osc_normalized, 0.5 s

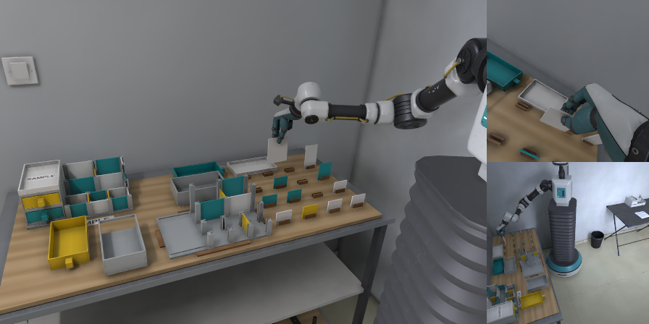R 424 -588 174, 13 5 -99, 41 -91 1, 0, tips 15 39 124, 24 52 126, 6 54 125, -10 42 56, -22 41 51. Base. Camera 535 657 692, 1 -90 -44, -100 -3 3

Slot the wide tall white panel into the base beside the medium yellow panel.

[0.489, 0.495, 0.163, -0.015, -0.001, -0.001, 1.00, 0.000, 0.000, 0.000, 0.000, 0.000, 0.000, 0.000, 0.000, 0.000, 0.000, 0.000, 0.000, 0.000, 0.000, 0.000, 0.000, 0.000, 0.000]
